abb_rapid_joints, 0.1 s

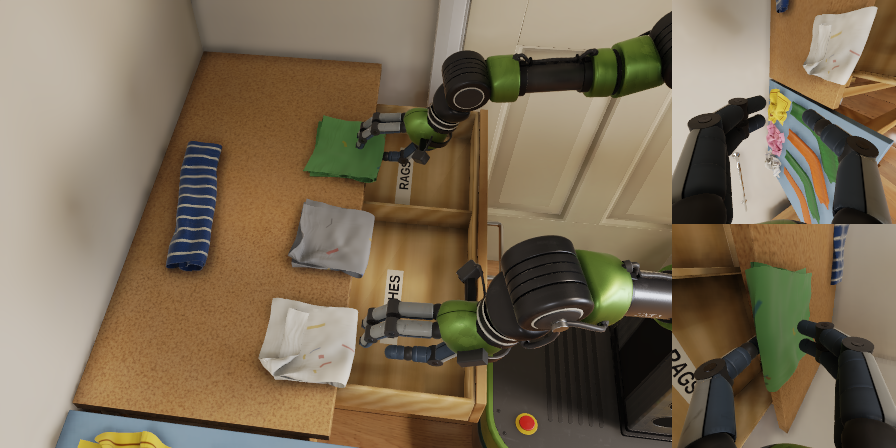R joints -9 -11 99 -3 -70 9, 537 -174 781, 85 0 -53, 53 0 85, 31, tips 0 -25 146, 12 23 147, -12 24 147. L joints 18 -16 134 6 -100 -17, 473 297 961, 85 -1 -53, -53 1 -85, 40, tips 0 29 145, 12 -28 147, -12 -28 146. Torso joints 644. Base. Camera 464 633 1697, 10 -56 -82, -99 -14 -3
T_ROB_R: MoveAbsJ [-8.8,-10.8,98.6,-2.9,-70.0,9.5], vmax, fine, tool0;
T_ROB_R: g_MoveTo 31.4;
T_ROB_R: Set_thumb [0.0,-25.0,145.6];
T_ROB_R: Set_index [11.5,22.9,146.9];
T_ROB_R: Set_middle [-11.5,24.0,146.6];
T_ROB_L: MoveAbsJ [18.0,-16.4,133.8,5.6,-100.1,-16.9], vmax, fine, tool0;
T_ROB_L: g_MoveTo 39.9;
T_ROB_L: Set_thumb [0.0,29.2,145.3];
T_ROB_L: Set_index [11.5,-27.7,146.7];
T_ROB_L: Set_middle [-11.5,-27.9,146.4];
Set_torso [644.0];
Set_base [0.0,0.0,0.0];

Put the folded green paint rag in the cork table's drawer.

T_ROB_R: MoveAbsJ [-8.8,-10.9,99.7,-2.9,-70.9,9.4], vmax, fine, tool0;
T_ROB_R: g_MoveTo 22.3;
T_ROB_R: Set_thumb [0.0,-20.0,145.6];
T_ROB_R: Set_index [11.5,16.9,146.9];
T_ROB_R: Set_middle [-11.5,19.0,146.5];
T_ROB_L: g_MoveTo 40.2;
T_ROB_L: Set_thumb [0.0,30.1,145.2];
T_ROB_L: Set_index [11.5,-28.0,146.4];
T_ROB_L: Set_middle [-11.5,-28.7,146.4];
